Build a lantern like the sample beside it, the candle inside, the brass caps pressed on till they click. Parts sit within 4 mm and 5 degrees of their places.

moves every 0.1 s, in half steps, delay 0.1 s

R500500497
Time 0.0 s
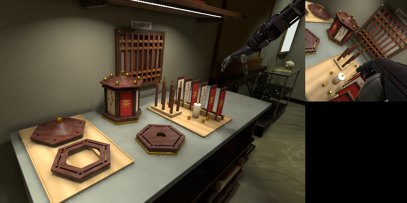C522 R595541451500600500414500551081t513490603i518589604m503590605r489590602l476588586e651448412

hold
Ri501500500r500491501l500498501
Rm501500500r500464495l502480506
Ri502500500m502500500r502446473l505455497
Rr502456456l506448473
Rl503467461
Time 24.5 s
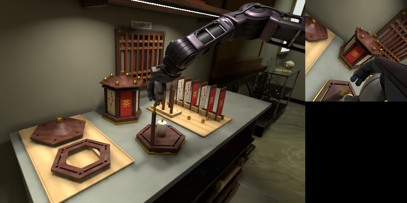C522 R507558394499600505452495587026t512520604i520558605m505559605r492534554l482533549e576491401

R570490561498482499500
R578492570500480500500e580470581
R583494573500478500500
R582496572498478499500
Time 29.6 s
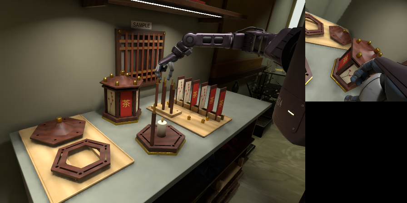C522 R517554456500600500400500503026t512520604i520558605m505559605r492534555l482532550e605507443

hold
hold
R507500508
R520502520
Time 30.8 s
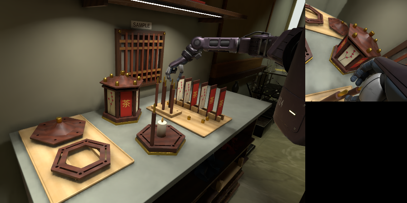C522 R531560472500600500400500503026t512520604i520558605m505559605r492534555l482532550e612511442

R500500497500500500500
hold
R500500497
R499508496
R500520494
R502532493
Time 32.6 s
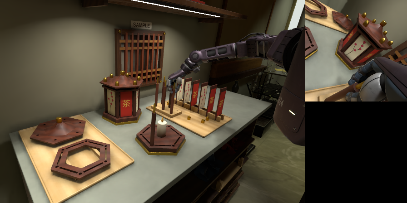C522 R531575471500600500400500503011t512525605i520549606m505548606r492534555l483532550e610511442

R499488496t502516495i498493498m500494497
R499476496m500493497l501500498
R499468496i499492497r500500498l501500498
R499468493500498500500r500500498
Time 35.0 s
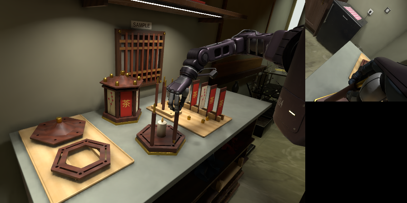C522 R526567394498600498427497431008t513528604i521549605m505548605r492535548l482534544e599509444

R500500497
hold
hold
R502504499
R503508500498500501500
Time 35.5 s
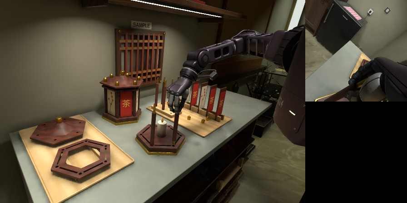C522 R526567394498600498427497431008t513528604i521549605m505548605r492535548l482534544e599509444

R503508500
R502506499
R500506497
R500508497
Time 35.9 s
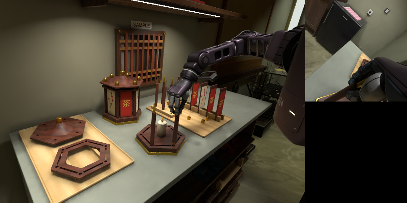C522 R527569395497600497427496431008t513528604i521549605m505548605r492535548l482534544e600510444

R500508497t500513496i498491497r499501499l500501499
R500508497
R500510497
R500510497
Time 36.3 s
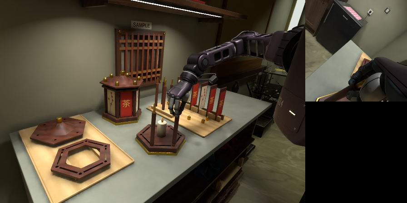C522 R527571395497600497427496431008t512528604i520549605m505548605r491535547l482535543e599510444

R500508497
R499508498
R499510498
R500508497
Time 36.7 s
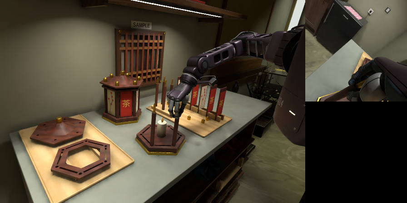C522 R527573395498600497427496431008t512528604i520548605m505548605r491536547l482535543e599511444

R500506497
R500500497t503514495m500494498r500501500
hold
hold
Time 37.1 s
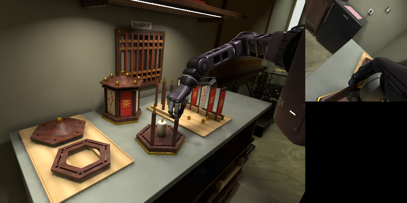C522 R527574395497600497427496431008t512528604i520548605m505548605r491536547l482535543e599511444

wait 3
Rt502511497i498493498m500495498
Rt501504499i499497499m500498499
Rt500499500i500501500m500501500
Rt500497500i500503500m500503500
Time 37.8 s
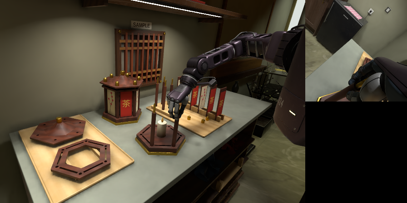C522 R527574395497600497427496431009t512527604i520549606m505548605r491536547l482535543e599511444

Rt500496500i500505500m500505500
Rt500493500i500509500m500510500r500500502l500498502
Rt500496500i500506500m500507500r500498505l500498505
Rr500499503l500499503
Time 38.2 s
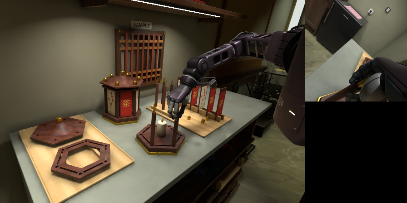C522 R527574395498600497427496431019t512523604i520554606m505554605r491536547l482534543e599511444

R500496497r500498505l501500502
R500484497r500499504l501500501
R499470498
R500448497l500500501
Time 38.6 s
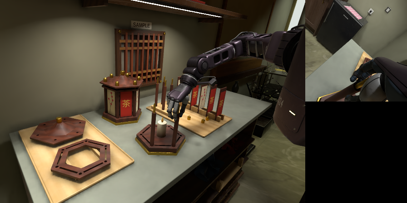C522 R527573395497600497427496431025t512520604i520558606m505558605r491534553l482533547e599511444

R500430497i499501500m500501500r500500501l500500501
R498434501l500500501
R497450508500502500500l500500501
R494464529500508500500l500500501
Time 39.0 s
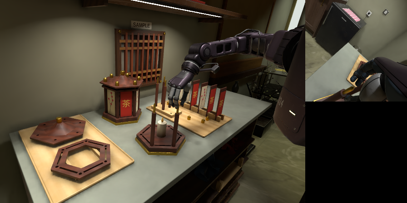C522 R527560395497600497427496431026t512520604i520558606m505558605r491534555l482533548e602509443

R491472553500516500500l500500502
R492480579502524499500
R493486596502530499500
R495492605502532499500
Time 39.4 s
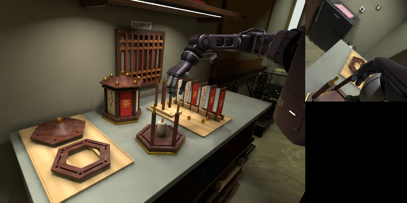C522 R526554406497600498420496440026t512520604i519559606m505559605r491534555l482533550e607509443

R498496608502534499500
R498500608502534499500
R499502609502534499500
R504502608503534497500
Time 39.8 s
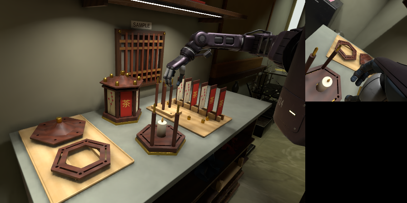C522 R525553429498600498408497461026t512520604i519559606m505559605r491534555l482533550e613510442

R508504610503534497500
R511506607502534499500
R514504607503534500500
R514502607503534500500
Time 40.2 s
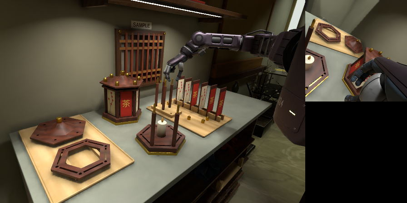C522 R527554453499600499401499485026t512520604i519559606m505559605r491534555l482533550e614510441

R511504607502536499500
R508506604502536499500
R506506598503534497500
R503510582503530497500
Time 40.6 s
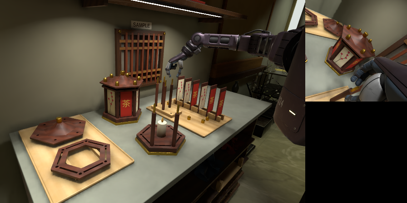C522 R530555476499600499401499511026t512520604i519559606m505559605r491534555l482533550e611509442

R500516564502524499500
R499520538503514500500
R499522517503506500500
R500514503
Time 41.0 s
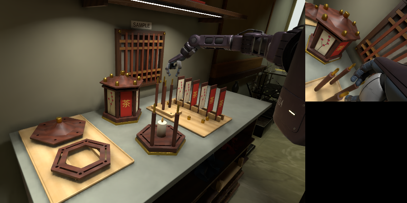C522 R531558491500600500404500527026t512520604i519559606m505559605r491534555l482533550e604509443

hold
hold
hold
hold
R499508496
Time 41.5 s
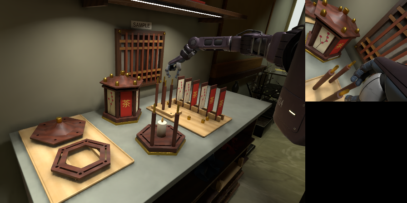C522 R531560492500600500404500528026t512520604i519559606m505559605r491534555l482533550e604510443

R499520496
R499534496
R499542496i500499500m500499500
R499544496t501505499i500496499m500497499l501500499
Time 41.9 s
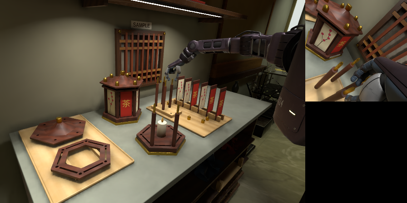C522 R531565491500600500404500528026t512520604i519559606m505559605r491534555l482533550e603510443

R499544496t500504500i500494500m500495500l501500500
R500536497t500504500m500495500
R500526497t500502501i500495500m500496500
R500512497t500503501i500494500m500495500
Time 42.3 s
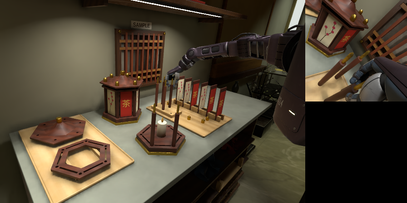C522 R531574491500600500404500528017t512524604i519553606m505554605r492534555l482533550e601512443

Rt500504500i500494500m500495500
Rt500505500i500494500m500495500
Rt500502499i500498499m500499499
Rt501508497i500496498m500498498l500500499
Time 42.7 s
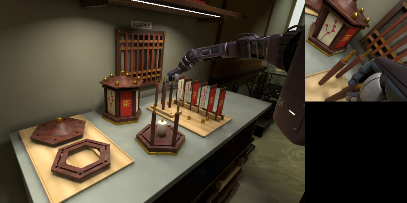C522 R531575491500600500404500528011t512526605i520548606m505550606r492534555l482533550e601513443

Rt502514495i499494497m500496497r500500498l500500498
R500496497t502517494i498492497m499493497
R500488497r500500497l501500498
R500476497t502515495l501500498
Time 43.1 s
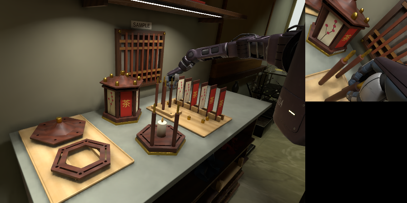C522 R531575491500600500404500528009t513528604i520548605m505549605r492534554l482533548e601512443

R499468496r500500498
R502462493r500500498l500500498
R507450481
R511440464t501514496r500500498l500500498
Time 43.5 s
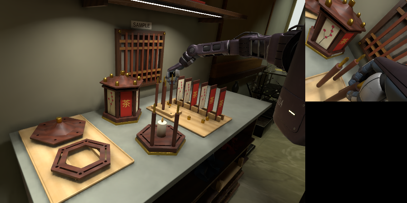C522 R531568491500600500404500528008t513528604i520548605m504549605r492534551l482533546e603511443

R504448441498502501500
R491462423r500501498l500501498
R473478407
R459492401
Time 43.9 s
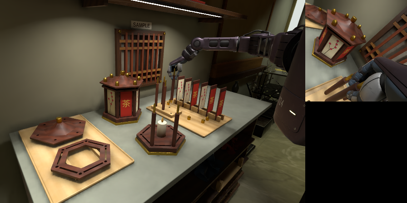C522 R531558478499600500404499529008t513528604i520548605m504549605r492534549l482533544e612510442

R452500399
R449504401t501514495i498491497r500501499l500501499
R446506398500500503500
R446506401
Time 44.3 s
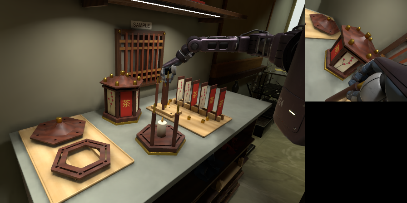C522 R520558457499600500404499529008t512528604i520548606m504549605r492535548l482534543e610509442

R446506401
R446508401r499501499e440500507
R447510403e433498505
R446510404e425498502
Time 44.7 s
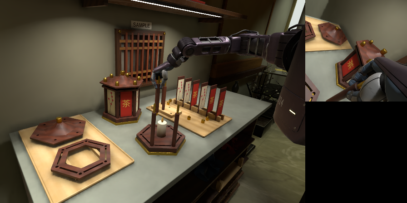C522 R509560437498600501404498529008t512528604i519548606m504549605r491536547l482535543e599510444

R446510404
R448510407
R457514420500498503500
R469516440
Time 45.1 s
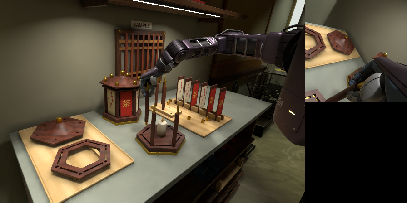C522 R497563417498600501404498529008t512528604i519548606m504549605r491536547l482535543e582511443

R484520466
R495520488
R502514499
hold
